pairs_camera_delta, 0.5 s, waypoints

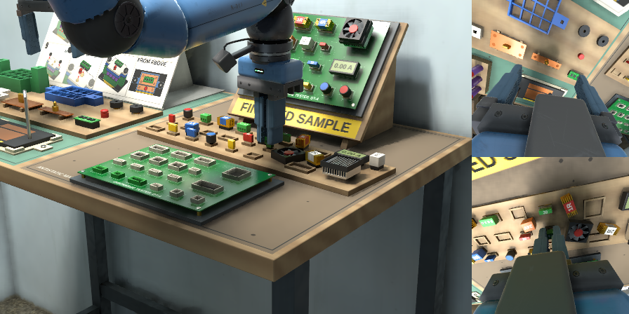R 54 -36 1194, 1 94 33, 73 22 -65, 11. L -332 -200 1382, 7 92 39, 90 11 -43, 94. Base. Camera 1217, -2 -94 -33

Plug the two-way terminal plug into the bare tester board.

R: position x=-43 y=-7 z=-30 rotation rx=+0.1 ry=-0.4 rz=-0.2 grip=-11 | L: position x=+0 y=+0 z=+0 | base forward=+0 left=+0 turn_left=+0.0
